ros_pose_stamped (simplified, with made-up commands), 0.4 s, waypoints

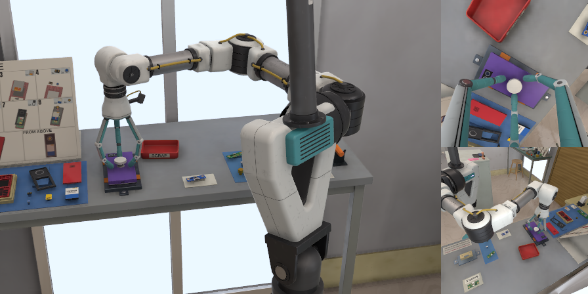R 598 43 41, 0 0 -100, -82 57 0, 45, tips 0 -29 200, 25 14 200, -25 14 200. Base. Camera -672 978 901, 61 -64 -46, -72 -69 0
pose: {position: {x: 0.5983, y: 0.0431, z: 0.0406}, orientation: {x: -0.461, y: 0.887, z: 0.000, w: 0.000}}
gripper: {position: 0.0455}
thumb: {thumb_x: 0.0000, thumb_y: -0.0293, thumb_z: 0.1998}
index: {index_x: 0.0254, index_y: 0.0143, index_z: 0.1996}
middle: {middle_x: -0.0253, middle_y: 0.0143, middle_z: 0.1996}
base: {forward: 0.0000, left: 0.0000, turn_left: 0.000}

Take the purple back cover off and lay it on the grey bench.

pose: {position: {x: 0.5980, y: 0.0436, z: 0.0408}, orientation: {x: -0.461, y: 0.887, z: 0.000, w: 0.000}}
gripper: {position: 0.0313}
thumb: {thumb_x: 0.0000, thumb_y: -0.0201, thumb_z: 0.1998}
index: {index_x: 0.0186, index_y: 0.0109, index_z: 0.1996}
middle: {middle_x: -0.0186, middle_y: 0.0109, middle_z: 0.1996}
base: {forward: 0.0000, left: -0.0001, turn_left: 0.000}
